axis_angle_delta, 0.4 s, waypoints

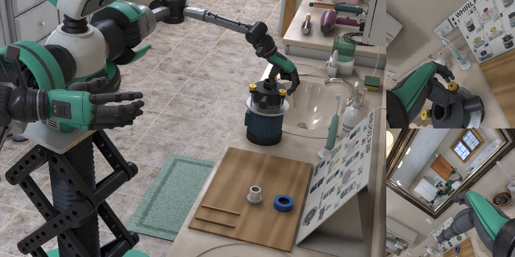R 426 -334 585, 31 95 -4, 95 -31 6, 96, tips 15 -12 123, 21 106 124, 4 106 125, -13 107 122, -28 104 102. L 461 537 226, 1 0 -100, -93 -37 -1, 35, tips 15 -22 124, 24 -71 125, 6 -72 125, -10 -40 66, -21 -39 60. Base. Camera 1015 -1106 1077, -41 75 -51, 87 50 4

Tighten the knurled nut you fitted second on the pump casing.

right position: 0.0 0.0 -0.1
left position: 0.1 0.1 -0.1; rotation: 0.46 0.57 0.68 0.7; gripper: 2.5; thumb: 0.0 -0.4 0.0; index: 0.0 0.6 0.0; middle: 0.0 0.6 0.0; ring: 0.0 0.0 0.0; little: 0.0 0.0 0.0
base: 0.0 0.0 0.0
